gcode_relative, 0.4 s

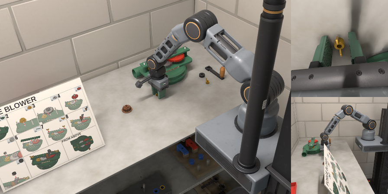R 554 123 15, 0 -1 -100, 100 9 0, 33. Base. Camera -552 787 1015, 69 -37 -62, -52 -85 -7

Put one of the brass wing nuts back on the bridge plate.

G91 G1 X0.0 Y0.0 Z0.0 A0.0 B0.0 C0.0 S0.0
